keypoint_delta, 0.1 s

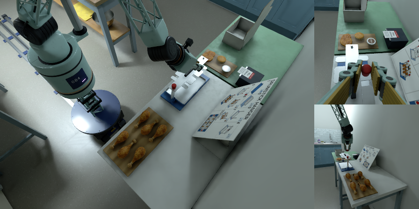R 210 720 616, 57 72 39, 57 0 -82, 24. Base. Camera 956, 0 88 47, 100 1 0

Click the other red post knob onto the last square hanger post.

R532499539502497498479497540 B500500500
